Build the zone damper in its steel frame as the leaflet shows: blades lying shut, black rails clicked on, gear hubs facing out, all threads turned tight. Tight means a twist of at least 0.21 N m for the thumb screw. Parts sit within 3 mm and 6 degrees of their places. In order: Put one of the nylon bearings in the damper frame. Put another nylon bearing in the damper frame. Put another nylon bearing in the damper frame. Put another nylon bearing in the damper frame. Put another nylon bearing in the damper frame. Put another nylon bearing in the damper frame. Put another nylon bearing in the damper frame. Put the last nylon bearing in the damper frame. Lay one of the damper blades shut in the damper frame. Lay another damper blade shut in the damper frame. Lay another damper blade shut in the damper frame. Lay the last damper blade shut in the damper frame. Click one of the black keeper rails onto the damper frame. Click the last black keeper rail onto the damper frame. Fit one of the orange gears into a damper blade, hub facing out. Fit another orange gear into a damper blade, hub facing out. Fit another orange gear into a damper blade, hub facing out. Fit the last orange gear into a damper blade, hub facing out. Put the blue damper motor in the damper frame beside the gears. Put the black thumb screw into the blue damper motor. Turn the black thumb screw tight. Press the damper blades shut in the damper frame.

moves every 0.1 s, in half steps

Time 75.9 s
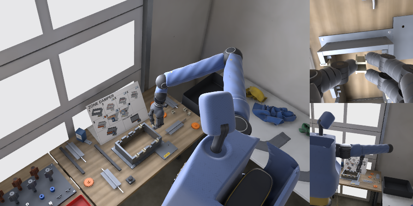C546 R517895581490599491559498419012t500482676i515516678m485517678e624766607

R482518394500482500500e455512508
R482522394500482500500e446512507
R482522405501484502500
R487526415499486503500
R491526442498490501500
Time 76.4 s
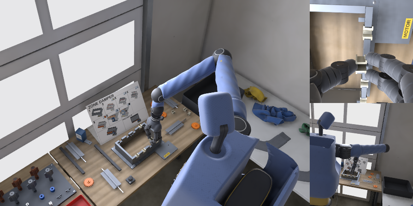C546 R513902558491599490570499428012t500482676i515516678m485517678e610770609

R496522467500494500500
R498510486
hold
R501498497
hold
hold
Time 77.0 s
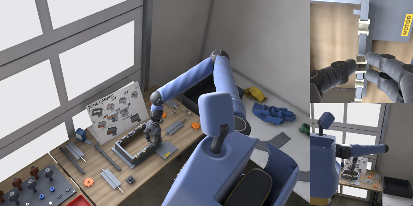C546 R513904555491599490571499430012t500482676i515516678m485517678e606772609

R498500496497504497500
R498504496495508494500
R498506496
R498508496
R501512497500502500500
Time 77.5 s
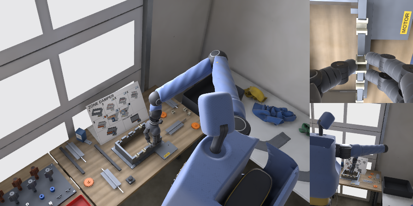C546 R513906555494599488568495427012t500482676i515516678m485517678e604773609

R501518497
R501522497
R501524497e493508499
R501514497e495506498
hold
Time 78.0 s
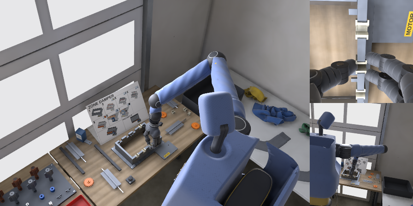C546 R513911555494599488568495427012t500482676i515516678m485517678e603775609

hold
hold
R501496497t500508498i500492498m500494498
R499494498t500503499i500497499m500498499
R498492496t500499500i500501500m500501500
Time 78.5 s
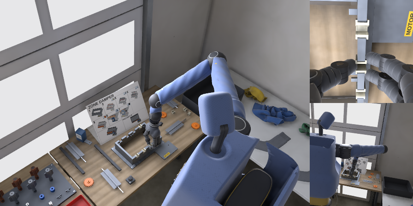C546 R513911555494599488568495427013t500481676i515516679m485518678e603775609

R499486498t500498500i500502500m500502500
R505470506502494499500t500497500i500503500m500503500
R512456521502490499500t500496500i500504500m500504500
R523458545503480501500t500492500i500511499m500510500
R533468566505470502500t500492500i500509499m500508500e556474496
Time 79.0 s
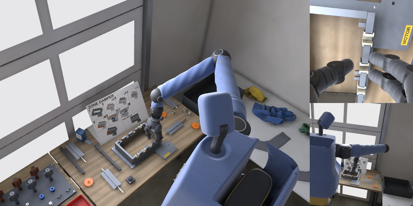C546 R516903562494599489575497434028t500474676i515525678m485525678e609771609

R543480579505464502500e559476495
R543484588505462502500i500502500
R547488593506460499500
R545488592507460501500
R544492590507460501500e549488491
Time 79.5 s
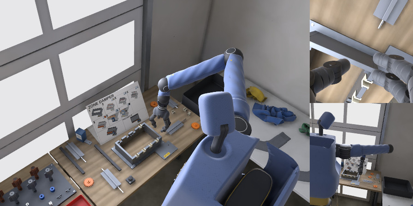C546 R527900586496600491594501465036t500470676i515528678m485528678e625766607

R545498592506460499500e539486493
R545504592506458499500
R545510592506458499500
R546518591508460498500
R546522589506460499500
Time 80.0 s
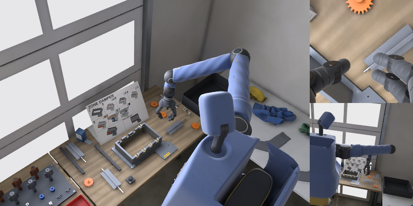C546 R539904611498600495600502501036t500470676i515528678m485528678e634765605

R545522587506460499500
R546522589506460499500
R546522589506460499500e513522499
R545524587506462499500e506518499
R541526580506464499500
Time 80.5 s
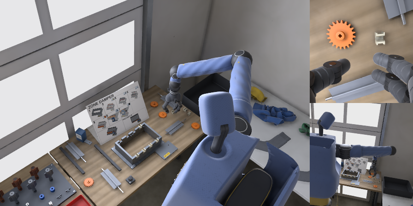C546 R550911635500600498593501536036t500470676i515528678m485528678e638768604

R532524569506470499500
R523526545505480497500
R511522524504488498500
R503512507
hold
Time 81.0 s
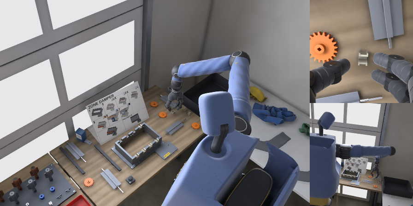C546 R554917644501600499587499549036t500470676i515528678m485528678e636770605

hold
hold
hold
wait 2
R500494496
R500494496
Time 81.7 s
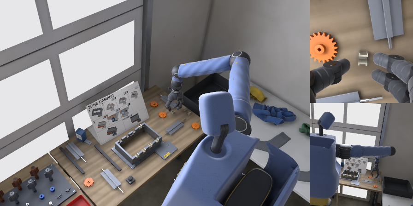C546 R554917644501600500587499549036t500470676i515528678m485528678e636770605

hold
hold
R502512499t500505500i500496500m500496500
R503528503501502502500
R503534503t500505500i500496500m500496500
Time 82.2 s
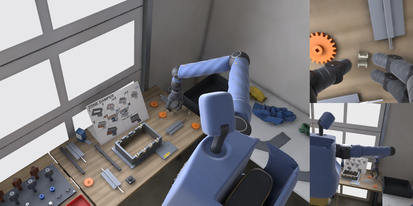C546 R554920644501600500588500548030t500474676i515526678m485526678e635771605

R502528499t500505500i500496500m500496500
R498514496t500505500i500496500m500496500
R500502496t500505500i500496500m500496500
Rt500505500i500496500m500496500
Rt500505500i500496500m500496500
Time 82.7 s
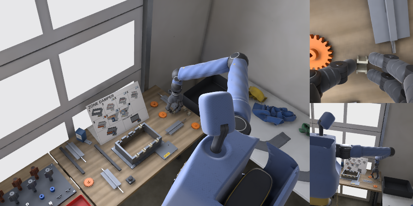C546 R555924645500600500588500548017t500481676i515520678m485520678e634773605

Rt500504500i500496500m500496500
R497492495t500501500i500500501m500501500
R484470483500508500500t500504498i500497499m500497499
R466446469500518500500t500509496i500493497m500494497
R445438453500528500500t500511495i500491496m500491497e481484507
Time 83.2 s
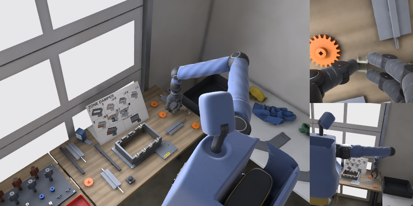C546 R551919642500600500591500542012t500484676i515518678m485519678e635771605

R432446439500534500500e468486508
R422454432499538498500i500492497e456494509
R420458431499540498500e451496509
R420460431498540501500e449496513
R422458430498540501500
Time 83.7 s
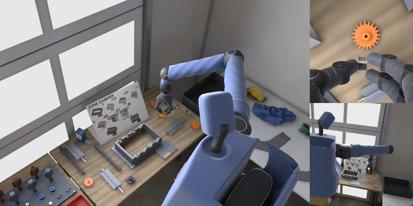C546 R532907625500600500600500510011t500484676i515518677m485518677e625768607

R422458430498540501500
R418466428499542498500
R416478429499542498500
R415486427500542500500e420504508
R417492426500544500500e418508505
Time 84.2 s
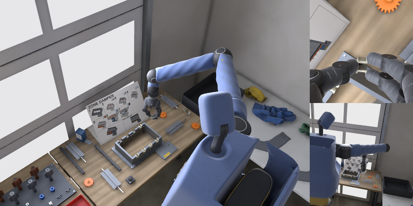C546 R511900608501600500596499472011t500484676i515518677m485518677e608768609

R417496426498544501500e418512503
R416498424498542501500
R415496427498542501500
R422500432500540500500
R436506443500534500500
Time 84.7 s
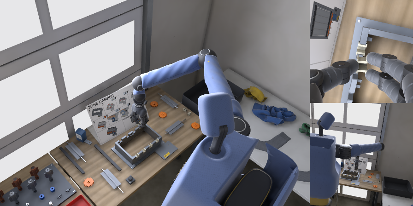C546 R490900590501600500579499438011t500484676i515518677m485518677e586771608

R457514460500522500500
R477516478500512500500
R491508491
R499502494
R503498497501500502500
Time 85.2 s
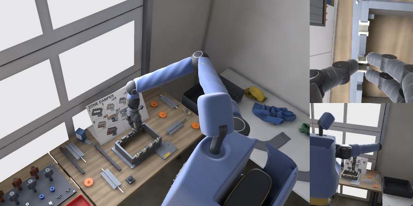C546 R484903584501600500571499430011t500484676i515518677m485518677e579775607

hold
hold
R498500496503500503500
R498502496506498504500
R501504497504498505500
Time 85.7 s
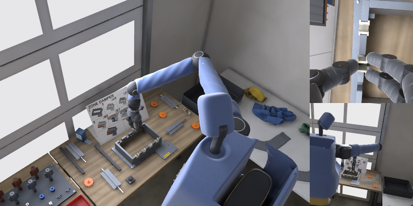C546 R483904584499600502571502430011t500484676i515518677m485518677e580775607

R501506497
R501512497
R498518496
R498520496
R501520497
